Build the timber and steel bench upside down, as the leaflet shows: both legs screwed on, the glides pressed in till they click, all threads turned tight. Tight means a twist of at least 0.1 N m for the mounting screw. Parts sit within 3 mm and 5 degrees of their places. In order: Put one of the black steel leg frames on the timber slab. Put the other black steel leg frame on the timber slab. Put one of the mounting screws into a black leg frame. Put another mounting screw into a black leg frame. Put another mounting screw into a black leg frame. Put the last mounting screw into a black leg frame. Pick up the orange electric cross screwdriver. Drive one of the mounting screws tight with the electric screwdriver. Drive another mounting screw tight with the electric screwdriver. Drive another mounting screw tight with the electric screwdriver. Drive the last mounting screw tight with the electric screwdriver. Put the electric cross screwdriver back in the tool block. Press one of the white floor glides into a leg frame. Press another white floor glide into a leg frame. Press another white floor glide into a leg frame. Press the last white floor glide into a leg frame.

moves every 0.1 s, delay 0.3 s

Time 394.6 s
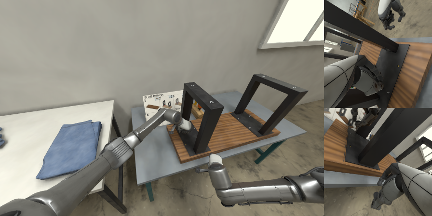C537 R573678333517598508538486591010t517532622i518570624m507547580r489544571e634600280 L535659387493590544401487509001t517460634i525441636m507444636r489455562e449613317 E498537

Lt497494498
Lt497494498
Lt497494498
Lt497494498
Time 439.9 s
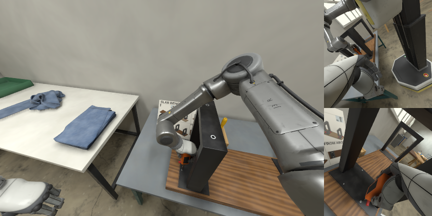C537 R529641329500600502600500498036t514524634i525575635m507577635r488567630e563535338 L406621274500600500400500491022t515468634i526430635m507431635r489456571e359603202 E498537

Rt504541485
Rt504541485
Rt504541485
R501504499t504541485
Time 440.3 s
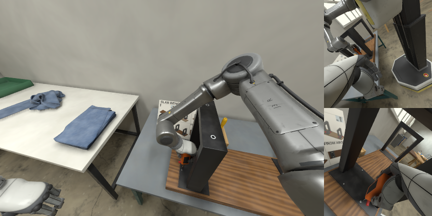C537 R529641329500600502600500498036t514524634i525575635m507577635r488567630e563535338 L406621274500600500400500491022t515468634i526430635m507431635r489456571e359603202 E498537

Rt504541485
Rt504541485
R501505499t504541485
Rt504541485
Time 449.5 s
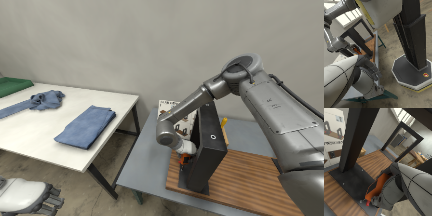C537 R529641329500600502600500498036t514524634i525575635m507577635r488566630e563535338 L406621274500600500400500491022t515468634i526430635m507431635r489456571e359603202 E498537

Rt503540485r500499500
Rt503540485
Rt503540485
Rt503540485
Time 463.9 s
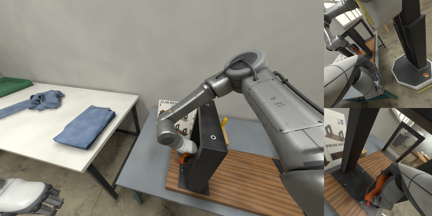C537 R526635329498600505600502498036t514525634i525575636m507578636r488567630e561530337 L406621273500600500400500491022t515468634i526430635m507431635r489456571e359603201 E498537

R466479462500514501500t504540484
R468477459500514500500t504540484r500501500e469494496
R469475459500513500500t504540484r501497499e469491494
R470474460499512501500t504540484e472490493
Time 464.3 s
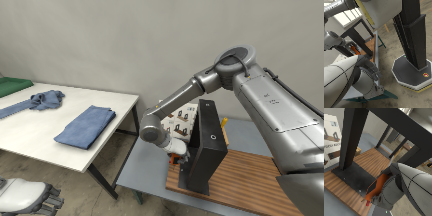C537 R511626319499600505598502482036t514525634i525575636m507578636r488567630e550529337 L406621273500600500400500491022t515468634i526430635m507431635r489456571e359603201 E498537

R472473460499512501500t504540484r500498500
R479473463499509501500t504540484r500499500
R487474468499506501500t504540484r500501500
R498479477499502500500t504540484r500502501
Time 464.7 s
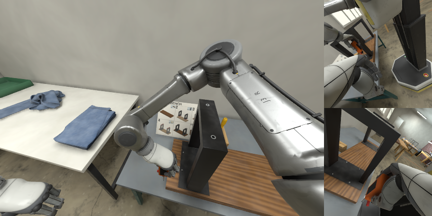C537 R497616303500600506593502464036t514525634i525575636m507578636r489566630e537525334 L406621274500600500400500491022t515468634i526430635m507431635r489456571e359603201 E498537

R508486487499499500500t504540484r500501500
R509492495500498501500t504540484r500499500
Rt504540484
R502498499t504540484
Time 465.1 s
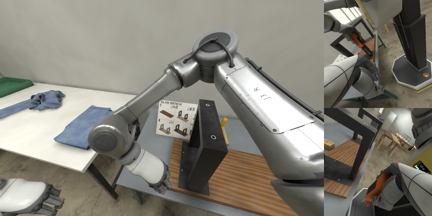C537 R493606291501600505591501458036t514525634i525575636m507578636r488567631e534520332 L406621274500600500400500491022t515468634i526430635m507431635r489456571e359603202 E498537

Rt504540484r500501500
Rt504540484
Rt504540484 B499497500
Rt504540484r500499500 B498490499
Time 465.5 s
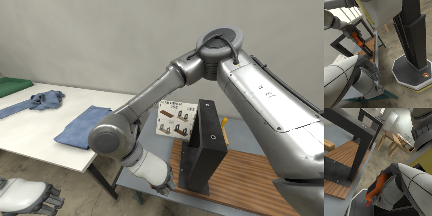C537 R494605291500600505591502459036t514525634i525575636m507578636r488566630e535519332 L406621274500600500400500491022t515468634i526430635m507431635r489456571e359603201 E498537

R502499498500500500500t503540484r500498500 B496481498
Rt503540484 B494472497
Rt503540484r500502501 B491464496
Rt503540484r501504501 B490456495
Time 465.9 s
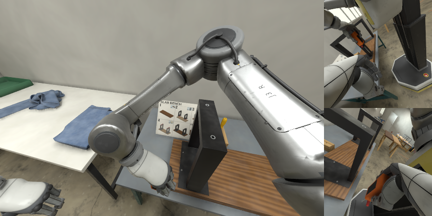C537 R495605291500600505591502459036t514525634i525575636m507578636r488566630e538519331 L407622274500600500400500491022t515468634i526430635m507431635r489456571e362603201 E498537

Rt503540484 B488449494
Rt503540484r500501500 B487444494
Rt503540485r500498499 B486439493
Rt503540485 B485435493
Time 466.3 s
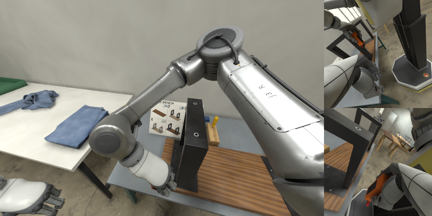C537 R495605290500600505591502459036t514525634i525575636m507578636r488567631e539519331 L407621274500600500400500491022t515468634i526430635m507431635r489456571e363603201 E498537

Rt503540485 B484433493
Rt503540484r500498500 B484431492
Rt503540484 B484431492
Rt503540484r500499500 B484433493
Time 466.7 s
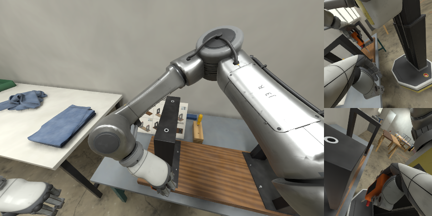C537 R495605290500600505591502459036t514525634i525575636m507578636r488566630e539519331 L407621273500600500400500491022t515468634i526430635m507431635r489456571e363603201 E498537

Rt503540484r500502501 B485436493
Rt503540484r500503501 B486439493
Rt503540485r500502500 B487444494
Rt503540485 B488450494
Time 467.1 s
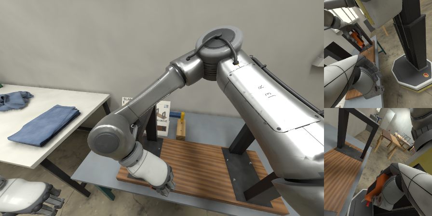C537 R494605290500600505591502459036t514525634i525575636m507578636r488566631e538519331 L406621274500600500400500491022t515468634i526430635m507431635r489456571e362603201 E498537

Rt503540485r500499499 B490457495
Rt503540485r500496499 B492465496
Rt503540485 B494473497
Rt503540485r501498500 B496482498
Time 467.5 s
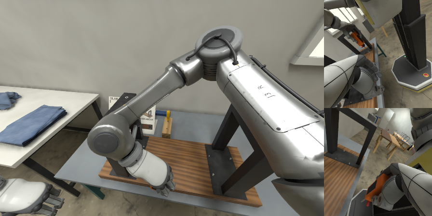C537 R494605291500600505591502459036t514525634i525575636m507578636r488568631e536519331 L406621274500600500400500491022t515468634i526430635m507431635r489456571e360603201 E498537

Rt503540484r501502501 B498491499
Rt502540484r500503501
Rt502540484
Rt502540485r500501500
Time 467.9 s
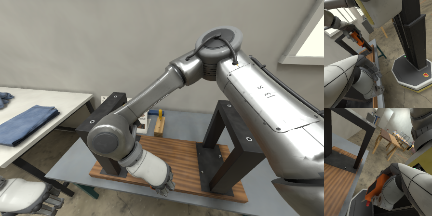C537 R494605291500600505591502459036t514525634i525575636m507578636r488566630e534519332 L406621274500600500400499491022t515468634i526430635m507431635r489456571e358603202 E498537

R503498499t502540485
Rt502540485m500485495r500499500
Rt502540485
Rt502540485
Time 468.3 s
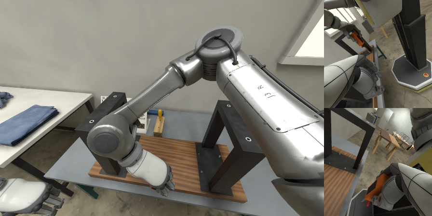C537 R494605290500600505591502459036t514525634i525575636m507578636r488567631e535519332 L406621274500600500400500491022t515468634i526430635m507431635r489456571e360603201 E498537

Rt502540485r500501500
Rt502540485r500502500
Rt502540485
R506500503500499500500t502540485r500498499
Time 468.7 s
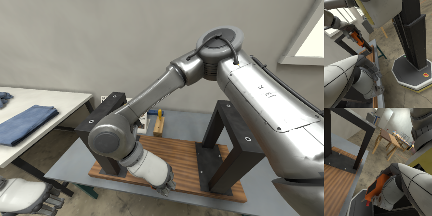C537 R495605291500600505591502459036t514525634i526575636m508578636r488567631e535519332 L406621274500600500400500491022t515468634i526430635m507431635r489456571e359603201 E498537

R512502510500498500500t502540485r501496499
R520505518500496500500t502540485
R527507525500494500500t502540485r500499500
R532510530500493500500t502540485r500501500
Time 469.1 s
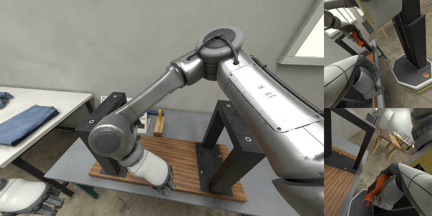C537 R496606292500600505592502460036t514525634i526575636m508578636r488567630e538520332 L406621274500600500400500491022t515468634i526430635m507431635r489456571e359603202 E498537

R535511534500493500500t502540485
R538512536500492499500t502540485
R539512536501492499500t502540485r500498499
R540513534501492499500t502540485r500497499e536501498
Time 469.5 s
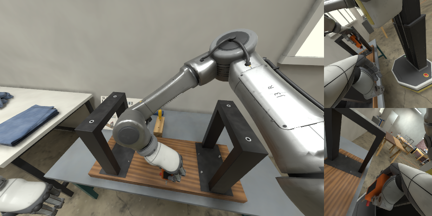C537 R507610303499600504595502468036t514525634i526575636m508578636r488567630e552522335 L406621274500600500400500491022t515468634i526430635m507431635r489456571e359603201 E498537

R540514534501491499500t502540485
R541516531501491499500t502540485r500498500
R543518526501491500500t502540485r500500501
R544520513501488500500t502540485r500501500
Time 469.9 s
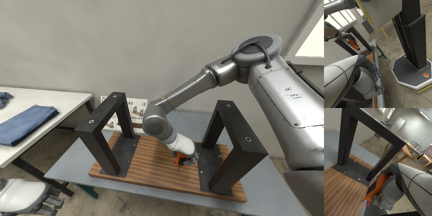C537 R523616319499600504598502480036t514525634i526575636m508578636r488566630e569523334 L406621273500600500400500491022t515468634i526430635m507431635r489456571e359603201 E498537

R545521497501485499500t502540485r500503501
R542517492501487499500t502540485e526503492
R539512495500491499500t502540485r500499500e526500490
R531507498t502540485e522500491
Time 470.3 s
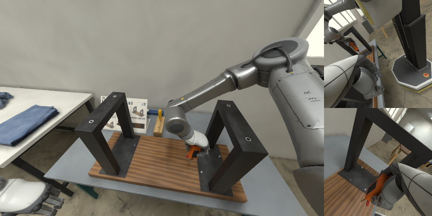C537 R541625327498600504600502496036t514525634i526575636m508578636r488566630e584526331 L406621273500600500400500491022t515468634i526430635m507431635r489456571e359603201 E498537

R522505498t502540485r500499499e517501493
R513502498t502540485r500501500e509500496
R505499498501499500500t502540485r501500500
Rt502540485r500497499
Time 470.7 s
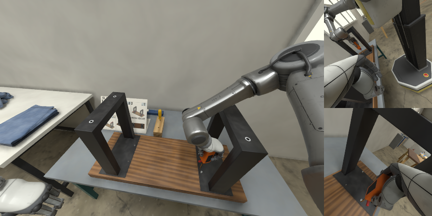C537 R556631326499600504600501507036t514525634i526575636m508578636r488567631e594527328 L406621274500600500400500491022t515468634i526430635m507431635r489456571e359603201 E498537

R500498499500500500500t502540485
R501499499t502540485r500499499
Rt502540485
Rt502540485
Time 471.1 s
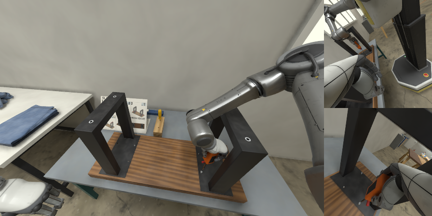C537 R558631326499600504600501508036t514525634i526575636m508578636r488566630e595527327 L406621274500600500400500491022t515468634i526430635m507431635r489456571e359603201 E498537

R501499499t502540485r500498500
R500501499t502540485
R500505499500500499500t502540485
R500508499t502540485r500502500
R500509499t502540485r500503501
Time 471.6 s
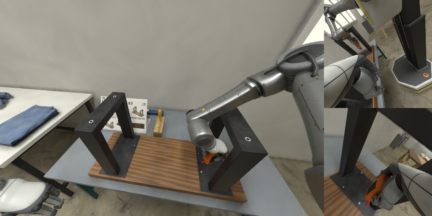C537 R558631326499600504600501508036t514525634i526575636m508578636r488566630e595527328 L406621274500600500400500491022t515468634i526430635m507431635r489456571e359603201 E498537

R501507499501500500500t502540485m498484495r500501500
R501505499t502540485r500497499
R501504498t502540485
R501502499t502540485
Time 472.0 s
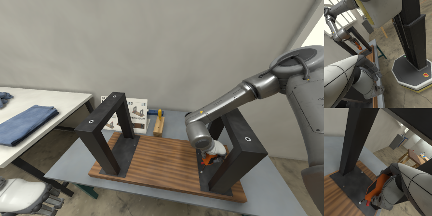C537 R558635326500600504600500508036t514525634i526575636m508578636r488567631e593530329 L406621274500600500400500491022t515468634i526430635m507431635r489456571e359603201 E498537

Rt502540485r501500500
Rt502540485
Rt502540485
Rt501540485r500499500
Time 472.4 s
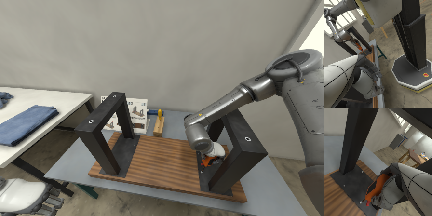C537 R558637326500600505600500508036t514525634i525575636m507578636r488566630e592532330 L406621273500600500400500491022t515468634i526430635m507431635r489456571e359603201 E498537

R501499499t501540485
R500501498t501540485
R500504498t501540485r500501500
R500507499t501540485
R501508499t501540485
R501507499t501540485r500498500
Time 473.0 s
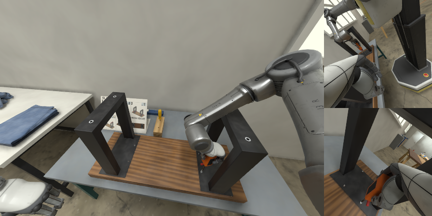C537 R557638325500600505600500508036t514525634i525575636m507578636r488566630e592533330 L406621274500600500400500491022t515468634i526430635m507431635r489456571e359603201 E498537

R502506499t504540485r500497500
R502505499t504540485r500498500
R501504499t504540485r501503501
R501504499t504540485r501504501
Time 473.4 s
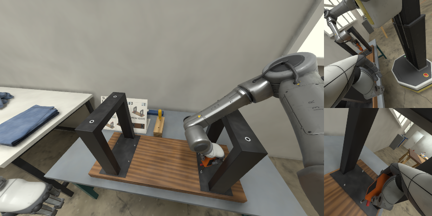C537 R558639326500600505600500508036t514525634i525575636m507578636r488566630e592534331 L406622274500600500400500491022t515468634i526430635m507431635r489456571e359603202 E498537

Rt504540484
Rt504540485r500500499
Rt504540485r500499499
Rt504540485r500498499
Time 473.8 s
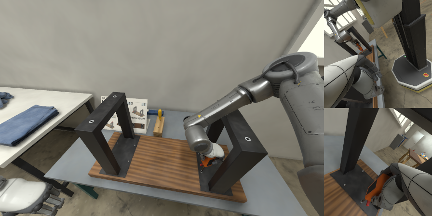C537 R557639326500600505600500508036t514525634i525575636m507578636r489567631e592533331 L406621274500600500400500491022t515468634i526430635m507431635r489456571e359603202 E498537

Rt504540485r500497500
Rt504540485
Rt504540485r500499500
Rt505540484r500503501
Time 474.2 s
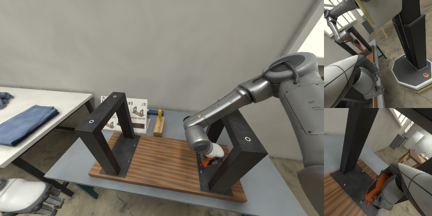C537 R557639326500600505600500508036t514525634i525575636m507578636r489566630e592533331 L406621274500600500400500491022t515468634i526430635m507431635r489456571e359603202 E498537

R501504499t505540484r500504501
Rt504540485r500502500
Rt504540485r500499500
Rt504540485r500497499
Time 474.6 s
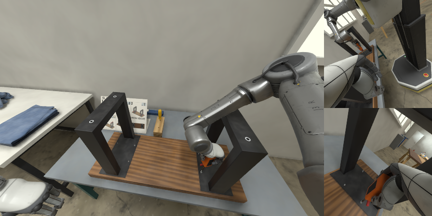C537 R557639326500600505600500508036t514525634i525575636m507578636r488567631e592534331 L406621274500600500400500491022t515468634i526430635m507431635r489456571e359603202 E498537

Rt504540485
Rt505540485r501500500
Rt505540485
R501504499t505540485
